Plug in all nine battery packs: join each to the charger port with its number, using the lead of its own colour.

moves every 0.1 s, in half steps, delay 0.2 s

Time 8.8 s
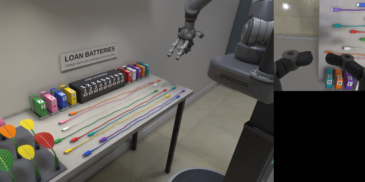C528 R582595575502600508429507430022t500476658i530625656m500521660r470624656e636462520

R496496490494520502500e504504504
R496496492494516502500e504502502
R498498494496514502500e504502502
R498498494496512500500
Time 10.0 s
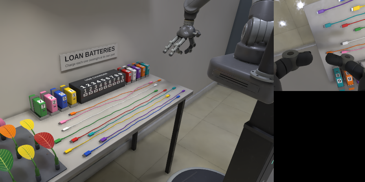C528 R580594571500600500413500451022t500476658i530625656m500521660r470624656e637462520

B500500517
B500500527
B500500537
B500500545
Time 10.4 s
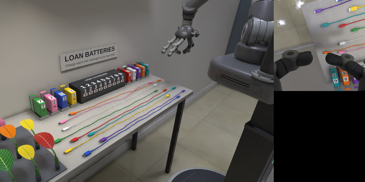C528 R574594568500600500415500447022t500476658i530625656m500521660r470624656e633462520

R498500498 B500500553
B500500560
B500500566
B500500570
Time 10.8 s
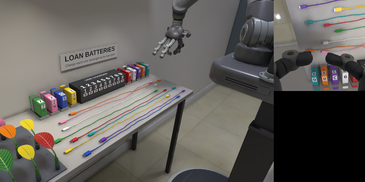C528 R555594557500600500425500434022t500476658i530625656m500521660r470624656e622462519

B500500574
B500500577
B500500579
B500500580
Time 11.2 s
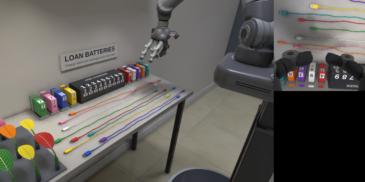C528 R533594537500600500442500419022t500476658i530625656m500521660r470624656e606462514

B500500579
B500500577
B500500574
B500500571
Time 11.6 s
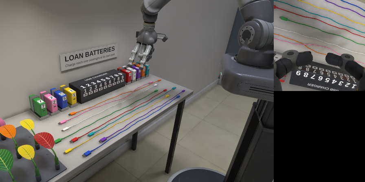C528 R514594510500600500463500407022t500476658i530625656m500521660r470624656e590462506

B500500565
B500500558
B500500551
B500500543
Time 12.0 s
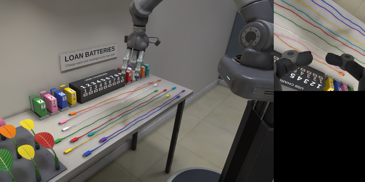C528 R504594484500600501482501402022t500476658i530625656m500521660r470625656e579462496

B500500535
B500500526
R500500502 B500500517
R500500504
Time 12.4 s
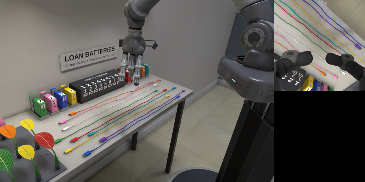C528 R500594469500600501493501400022t500476658i530625656m500521660r470624656e574462489

B508500501
B522500500
B537500500
B547500500
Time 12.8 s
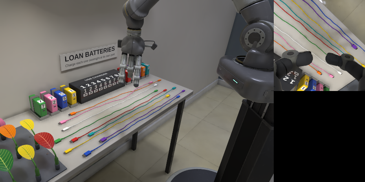C528 R497593468499600500495500400022t500476658i530625656m500521660r470625656e570462488

B552500501
B551500501
B544500501
B531500501
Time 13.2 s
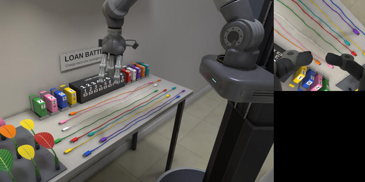C528 R474594466500600500495500400022t500476658i530625656m500521660r470624656e548462486

B515500500
B504500494
B499500479
B499500461
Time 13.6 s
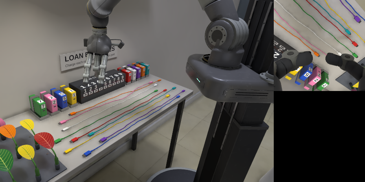C528 R466594465500600500495501400022t500476658i530625656m500521660r470625656e539462486

R498500504 B500500447
B501500440
B500500438
R502500500 B500500443
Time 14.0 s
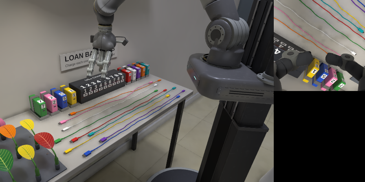C528 R470594485500600501480501402022t500476658i530625656m500521660r470625656e546462494

B500500453
R500500498 B500500468
B500500485
R498500496500500500500
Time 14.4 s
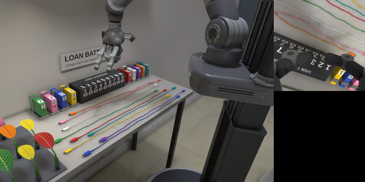C528 R477594503500600500467500406022t500476658i530625656m500521660r470625656e553462500

hold
hold
hold
R490508490500492500500e495514514
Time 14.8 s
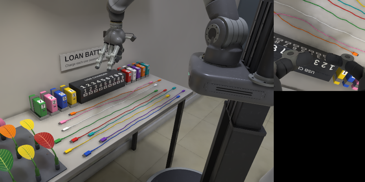C528 R478594504500600500466500406022t500476658i530625656m500521660r470625656e555462502

R477516477500484500500e487528529
R465526465498474500500
R454532456498466500500
R448536448498462502500
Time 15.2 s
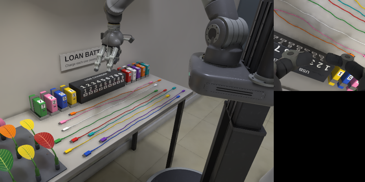C528 R473597499500600499477499403022t500476658i530625656m500521660r470625656e551467506

R444538444498460502500
R446538446498460500500
R446538446498460500500e442556510
R444538444498460502500
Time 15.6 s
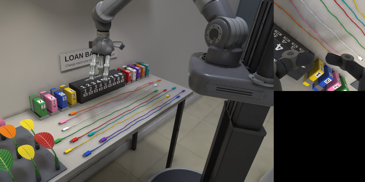C528 R462605488501600498507498400022t500476658i530625656m500521660r470624656e538477508

R446540444498458502500
R446538444498458500500
R444538446498460500500
R444538446498460500500
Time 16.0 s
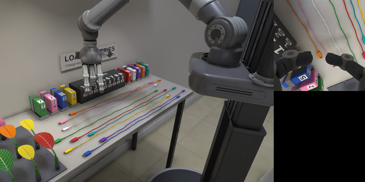C528 R449614475502600497538496408022t500476658i530625656m500521660r470625656e525491508

R444538446498460500500e445568482
R444538444498460500500
R446540446498460500500
R452544452498464502500
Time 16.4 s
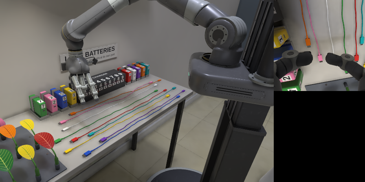C528 R437623463505600496565494424022t500476658i530625656m500521660r470625656e512506503

R460548459498470502500
R473546475500482500500
R488538488500492500500
R498520496
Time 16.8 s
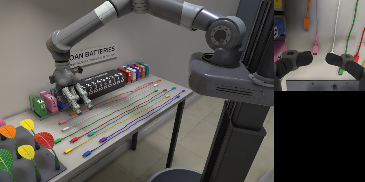C528 R428633454506600496580492440022t500476658i530625656m500521660r470625656e503518496

R500506500
hold
R500500500500500502500
hold
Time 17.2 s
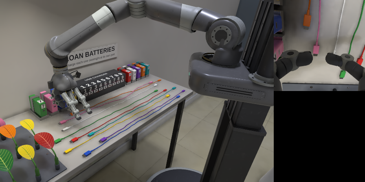C528 R428636454506600496581492441022t500476658i530625656m500521660r470625656e502520495

hold
hold
hold
R502514500
R506530498
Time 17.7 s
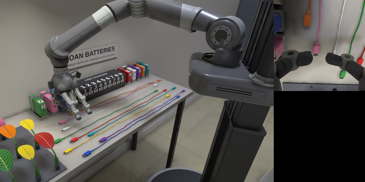C528 R428636454505600496581493441022t500476658i530625656m500521660r470625656e502520496

R508544496500498500500e496530502
R506552496e494538500
R504550500
R502544500
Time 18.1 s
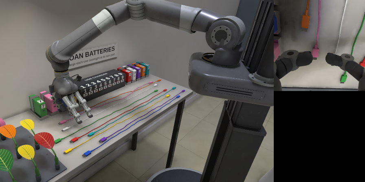C528 R429643453505600496581493442022t500476658i530625656m500521660r470625656e501526495

R500532500
R500524500
R500512500
hold
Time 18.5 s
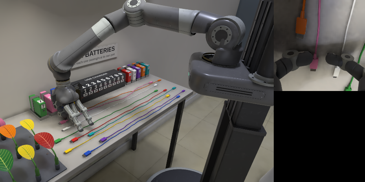C528 R429652453506600496581493442022t500476658i530625656m500521660r470625656e500531494

hold
Rt500506500m500495500
hold
Rm500495500
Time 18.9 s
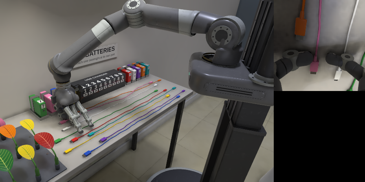C528 R429653453505600496581493442020t500477658i530625656m500520660r470625656e500531494

Rt500504500m500495500
Rm500495500
Rt500503500m500495500
Rt500504500m500495500
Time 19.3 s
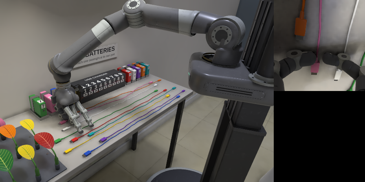C528 R429653453505600496581493442008t500483658i530625656m500514660r470625656e500531494

Rt500504500m500495500
Rt500504500m500496500
Rt500504500
R500492500t500500499m500495500
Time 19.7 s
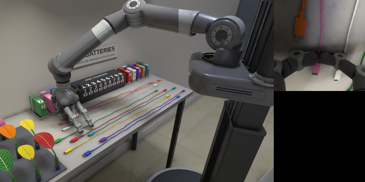C528 R429653453505600496581493442000t500487658i530625656m500508661r470625656e500531494

R500474500t500503498i500499502m500494497r500499502
R504454498t500504498i500498503m500493496r500498503
R510436492t500505497i500495505m500493495r500495505
R521432481t500505497i500494505r500494505e514450511
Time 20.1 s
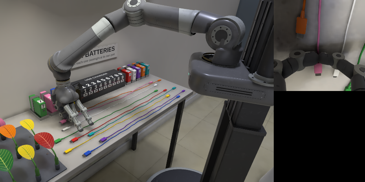C528 R429649453505600496581493442000t500487658i530625657m500506661r470625657e500529495

R537440467t500506497m500492495
R543456464i500497502m500491494r500497502
R537468469i500496503m500490494r500496503
R523480479t500507496i500495503m500489493r500495503
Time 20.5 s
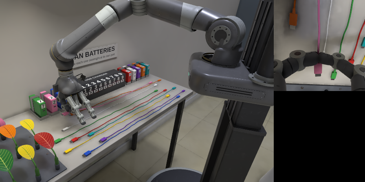C528 R436634447505600496581494442000t500488658i530618663m500507661r470618663e504515497

R510492492i500495503r500495503
Rt500508495m500488492
Rm500487492
Rt500509495m500486491
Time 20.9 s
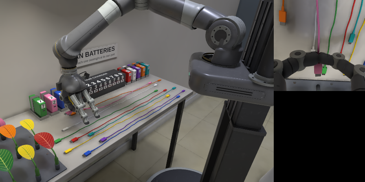C528 R440632444505600496581493442000t500488658i530612666m500507661r470612666e505512497

R504500504500504498500
R511500514500514498500t500510494i500499501m500485490r500499501
R517500525500528500500m500484490
R525498533502540500500m500483489
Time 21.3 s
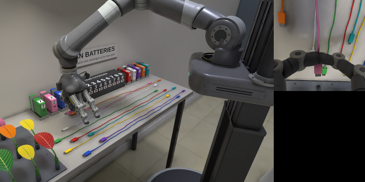C528 R441632446506600496578493438000t500488658i530612666m500507661r470612666e505511497

R532500539502546498500t500511493i500499501m500482488r500499501e525470519
R534500543502550498500e527470521
R534500549502552498500t500512492i500498501m500481487r500498501e527466517
R534500547502552498500e527466513
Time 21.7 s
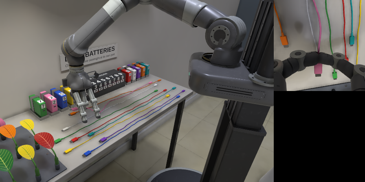C528 R447632454505600495553493415000t500488658i530611668m500507661r470611668e510504501

R536500545502552498500t500513492i500498501m500480486r500498501e526468511
R536500545502552498500
R534500547500552496500t500514491i500498501m500478485r500498501
R534500547500552496500
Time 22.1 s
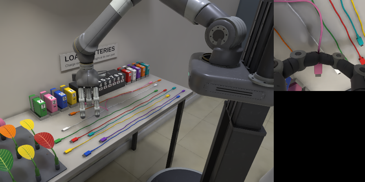C528 R454632464503600495515494401000t500488658i530609669m500507661r470609669e516497503

R534500547502552498500t500515490i500498501m500477483r500498501
R536500545502552498500i500499501m500476483r500499501
R536500547500552496500i500499501m500475482r500499501e527478513
R534500549500552496500t500516489i500498501m500475481r500498501e527482515
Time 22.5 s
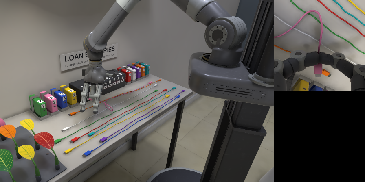C528 R462632474503600494474495404000t500488658i530607670m500507661r470607670e521490504

R522508553500546498500i500498501m500474481r500498501
R500518556500540498500t500517488i500498501m500473480r500498501
R480528555500528498500m500473479
R466534549500512500500t500518487i500498501m500472478r500498501
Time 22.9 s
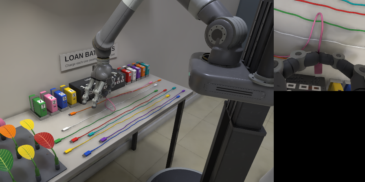C528 R466634486502600493441495419000t500488659i530605671m500506661r470605671e525489507

R463532537500504500500
R467524527t500519487i500498501m500471477r500498501
R477516519
Rt500520486i500498501m500470476r500498501
